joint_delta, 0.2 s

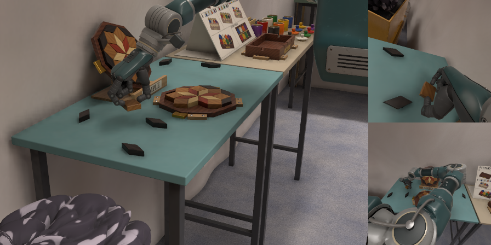R joints 91 29 -107 98 76 -38 22, 548 57 47, -1 1 -100, 58 81 0, 20, tips 17 22 107, 17 70 108, 7 44 63, -10 42 56, -22 41 51. Torso joints 650. Base. Camera -24 1041 479, 37 -85 -39, -92 -40 1

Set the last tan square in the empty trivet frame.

R504582494586509500456485t500505498i501493497m500500500r499501499l500500500 B500500500
